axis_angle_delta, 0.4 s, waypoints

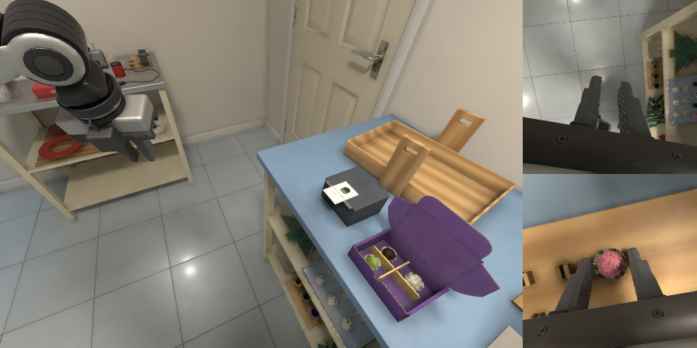R 277 -638 27, -27 -16 -95, -51 86 0, 39. L 412 260 245, 31 6 -95, 19 -98 0, 20. Base. Camera 121 9 513, 70 8 -71, 11 -99 0

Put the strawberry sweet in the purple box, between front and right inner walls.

right position: 0.0 0.0 0.0; rotation: -0.91 0.38 0.14 0.1; gripper: 3.3
base: 0.0 0.0 0.0
